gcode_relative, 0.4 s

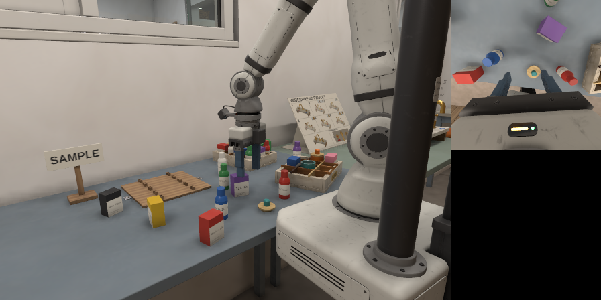R 319 156 119, 1 -1 -100, 35 -94 1, 64. Base. Camera -288 583 368, 83 -49 -25, -51 -86 -3

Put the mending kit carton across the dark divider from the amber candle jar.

G91 G1 X-40.0 Y87.4 Z-0.5 A0.0 B0.0 C-1.0 S63.9
